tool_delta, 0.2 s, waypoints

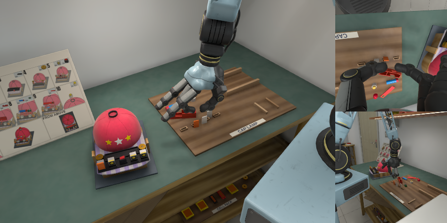R 62 557 660, -19 98 -7, -92 -20 -34, 17, tips 0 -21 158, 30 124 157, 0 19 160, -30 125 157. Camera 656, -4 64 77, 100 6 0

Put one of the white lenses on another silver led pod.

R480464508503499501499t500500500i500500500m500500500r500500500
